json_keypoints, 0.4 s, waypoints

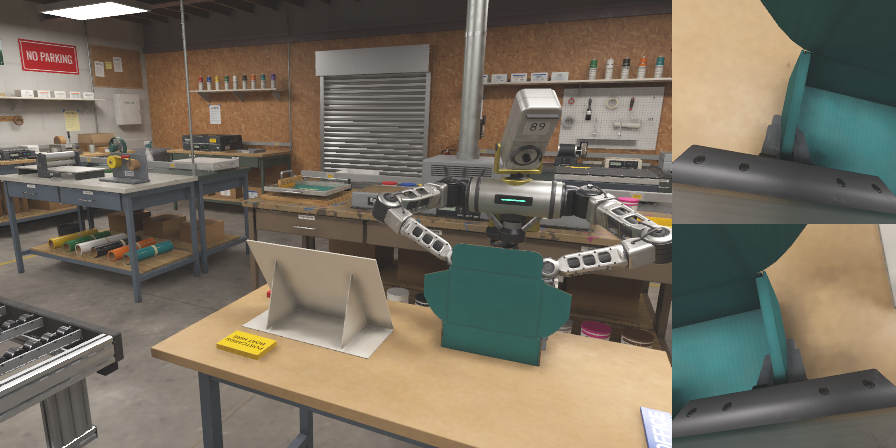R 470 -125 21, 45 -1 -90, 0 -100 1, 9. L 469 120 27, 48 1 -88, 0 -100 -1, 10. Base. Camera 1745 99 638, -89 -40 -23, -41 91 0
{"right": {"points": [417.1, -123.6, 128.4, 470.4, -110.0, 20.8, 470.5, -139.0, 21.1]}, "left": {"points": [412.0, 119.7, 132.9, 469.1, 105.6, 27.2, 469.0, 135.1, 27.4]}, "base": [0.0, 0.0, 0.000]}

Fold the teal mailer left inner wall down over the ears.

{"right": {"points": [415.2, -124.7, 115.9, 471.2, -115.6, 9.6, 471.5, -135.6, 9.9]}, "left": {"points": [413.5, 117.4, 110.5, 469.4, 106.2, 4.0, 469.0, 134.2, 4.6]}}
